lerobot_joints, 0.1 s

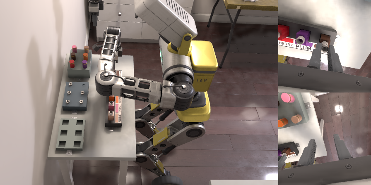R joints 135 61 -125 99 -69 93 -149, 423 -342 205, 0 0 -100, 0 -100 0, 40. L joints 90 -7 -86 91 89 -94 98, 324 -123 97, 1 0 -100, 1 -100 0, 15. Torso joints 334. Base. Camera 301 938 1153, -8 -64 -76, -100 3 8
{"right_j1.pos": 135.4, "right_j2.pos": 61.4, "right_j3.pos": -125.3, "right_j4.pos": 98.6, "right_j5.pos": -69.3, "right_j6.pos": 93.0, "right_j7.pos": -148.8, "right_grip.pos": 37, "left_j1.pos": 89.8, "left_j2.pos": -7.3, "left_j3.pos": -86.4, "left_j4.pos": 90.6, "left_j5.pos": 89.4, "left_j6.pos": -93.5, "left_j7.pos": 98.2, "left_grip.pos": 14, "t1.pos": 333.6, "forward.pos": 0.0, "left.pos": 0.0, "turn_left.pos": 0.0}

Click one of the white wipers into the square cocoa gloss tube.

{"right_j1.pos": 135.3, "right_j2.pos": 61.2, "right_j3.pos": -125.3, "right_j4.pos": 98.1, "right_j5.pos": -69.2, "right_j6.pos": 93.1, "right_j7.pos": -149.1, "right_grip.pos": 37, "left_j1.pos": 88.1, "left_j2.pos": -7.4, "left_j3.pos": -88.1, "left_j4.pos": 90.1, "left_j5.pos": 88.3, "left_j6.pos": -92.2, "left_j7.pos": 97.8, "left_grip.pos": 0, "t1.pos": 332.4, "forward.pos": 0.0, "left.pos": 0.0, "turn_left.pos": 0.0}
